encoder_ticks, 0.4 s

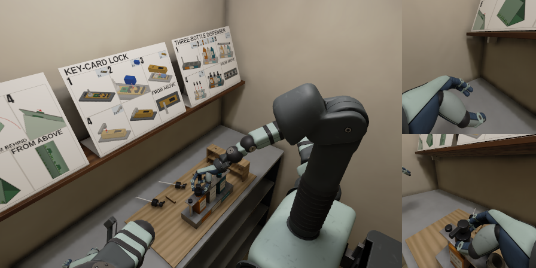R joints 123 59 41 124 10 -2 -29, 453 -101 154, -19 67 -72, 96 26 0, 26, tips 13 19 104, 21 58 105, 6 58 105, -9 36 46. L joints 153 37 22 136 66 36 87, 496 341 226, 75 -17 -64, -21 -98 1, 47, tips 12 -9 104, 20 -69 105, 6 -69 105, -8 -34 55. Torso joints 748. Base. Camera 19 384 866, 54 -63 -56, -76 -65 -1
3453,2718,2519,3456,2162,2028,1723,26,13,19,104,21,58,105,6,58,105,-9,36,46,3787,2474,2295,3594,2797,2463,3034,47,12,-9,104,20,-69,105,6,-69,105,-8,-34,55,748,0,0,2048

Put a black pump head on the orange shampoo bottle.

3454,2719,2518,3455,2163,2026,1723,29,14,18,104,21,60,105,6,59,105,-9,36,46,3787,2475,2295,3594,2797,2463,3034,47,12,-9,104,20,-69,105,6,-69,105,-8,-34,55,748,0,0,2048
